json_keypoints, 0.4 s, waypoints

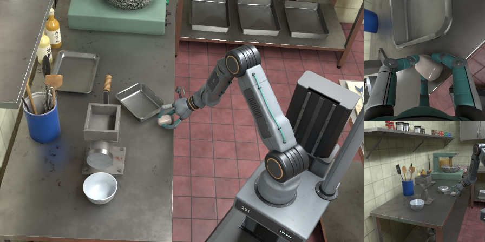R 2 -578 26, 40 -62 -68, -37 57 -73, 34, tips 0 -20 146, 22 12 146, -26 14 146. Camera 1201 209 1569, -59 -34 -73, -58 81 9
{"arm": {"points": [-45.5, -503.8, 107.5, 12.2, -593.2, 45.7, -7.7, -562.1, 6.0], "thumb": [0.0, -20.2, 145.6], "index": [22.3, 12.3, 145.7], "middle": [-26.0, 14.1, 146.3]}}

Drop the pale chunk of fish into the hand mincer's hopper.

{"arm": {"points": [-45.0, -503.9, 115.5, 10.0, -589.0, 48.3, -4.5, -566.5, 19.5], "thumb": [0.0, -11.8, 141.8], "index": [9.3, 5.9, 140.7], "middle": [-11.6, 6.5, 140.9]}}
